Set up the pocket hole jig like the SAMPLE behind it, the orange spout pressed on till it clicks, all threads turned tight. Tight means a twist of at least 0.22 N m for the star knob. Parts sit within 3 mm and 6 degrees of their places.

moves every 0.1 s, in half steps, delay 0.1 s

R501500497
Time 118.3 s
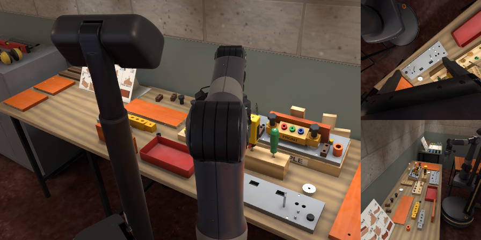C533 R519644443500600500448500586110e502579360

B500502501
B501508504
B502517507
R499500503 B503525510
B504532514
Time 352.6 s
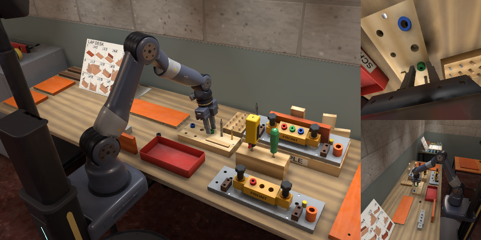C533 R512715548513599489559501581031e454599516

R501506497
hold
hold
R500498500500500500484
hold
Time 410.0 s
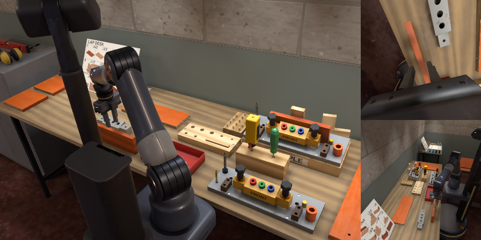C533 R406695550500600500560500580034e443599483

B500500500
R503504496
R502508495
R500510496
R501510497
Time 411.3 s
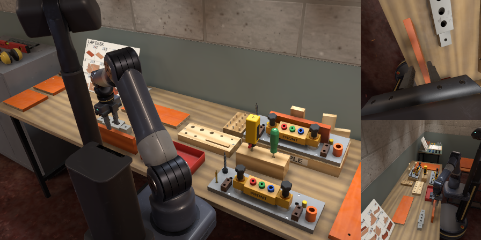C533 R406698550500600500560500580034e442600484

R504536500
R502528499501500502493
R502522499
R502516499
R502510499
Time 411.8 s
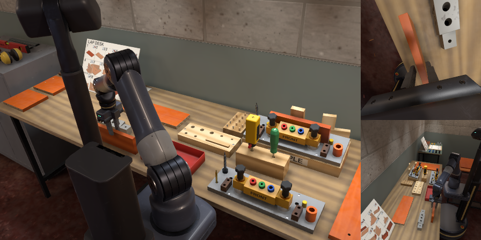C533 R406707550500600500559500581027e441603487

R502508499
hold
hold
R499498498500500500483
hold
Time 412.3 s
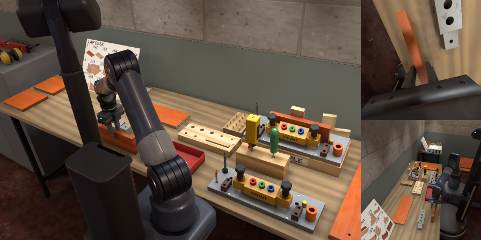C533 R406708550500600500559500581027e441603487

R502498499
hold
hold
hold
R501486497
R501468497
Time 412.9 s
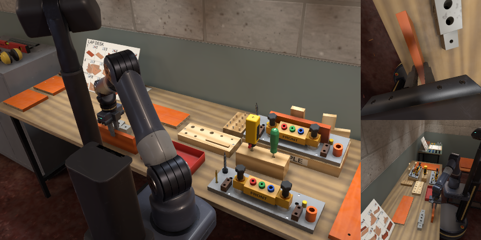C533 R406708550500600500559500581017e441603487

R504434496
R512404492
R528388484
R546386475
R569402459
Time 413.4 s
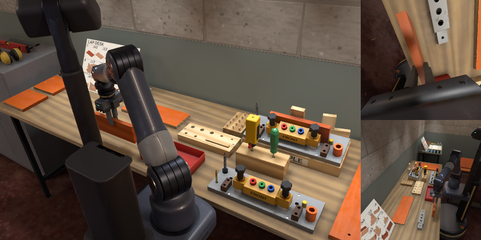C533 R410686548500600500559500581017e449593476

R587424447
R602450440
R611470435
R614488433
R614496433
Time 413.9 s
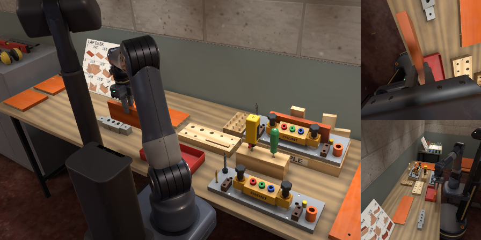C533 R436671532499600500559500581017e464582454

R614500433
R615500431
R613500432
R614500433
R617500434
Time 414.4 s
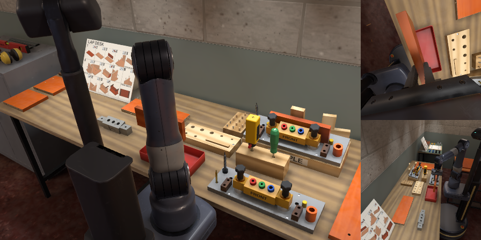C533 R466671513499600500559500581017e471579433

R615500435
R619500438
R621500443
R619500442
R616500437
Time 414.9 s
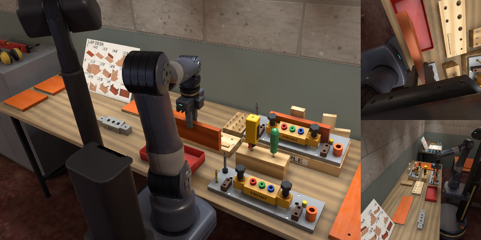C533 R498671496499600500559500581017e466580424

R614498429
R612500425
R612502425
R612504430
R614516433
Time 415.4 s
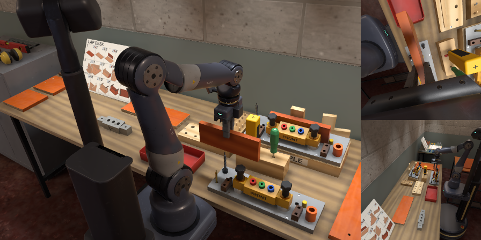C533 R528671476499600501559500581017e466580431

R612532437
R601556442
R585578450
R554584468
R526578485
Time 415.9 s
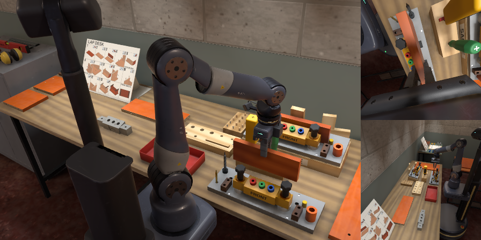C533 R553685461499600501559500581017e487581439

R511558495499500498500
R504534498
R500514500
hold
hold
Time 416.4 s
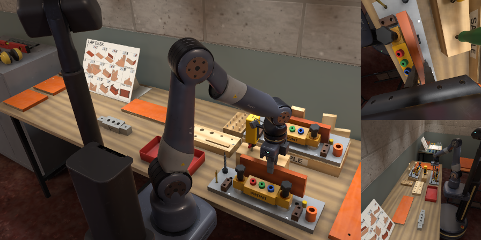C533 R555696460500600500559500581017e493582441

hold
hold
R500500500
R498500501
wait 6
R502512499
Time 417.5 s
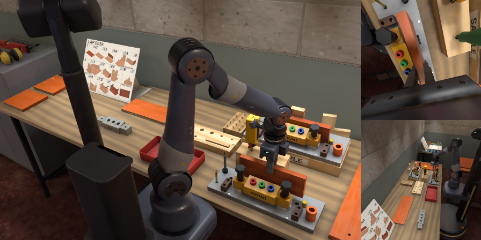C533 R555696460500600500559500581017e493582441

R502526499
R499528498
R498522496
R494512492
R492506488
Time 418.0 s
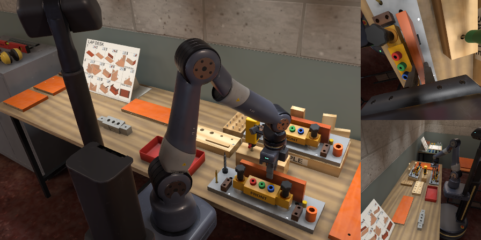C533 R555703459500600500559500581017e498584442

R491500487
R492498488
R494500492
hold
R499500498
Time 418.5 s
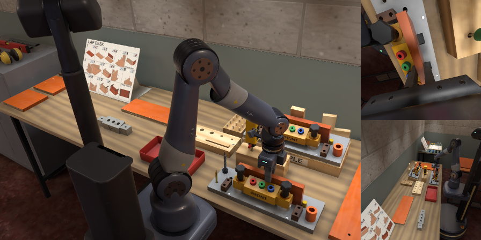C533 R553703457500600500559500581017e496583441

R499500498
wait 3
R499502498500498500510
R499502498500498500509
R500500500
hold
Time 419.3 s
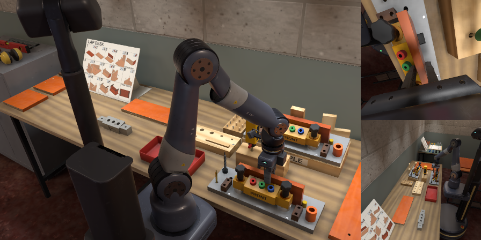C533 R553704456500600500558500581026e497583441

R500494500
R500486500
R500474500
R499464498
R500440500499500498508
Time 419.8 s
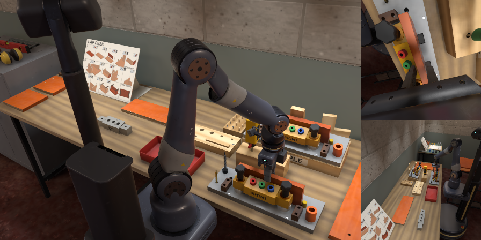C533 R553699456500600500558500581026e493582440

R503408501497498495500
R506386504496496493500
R508380507495496494500
R523398524494496492500
R548428550493496490500
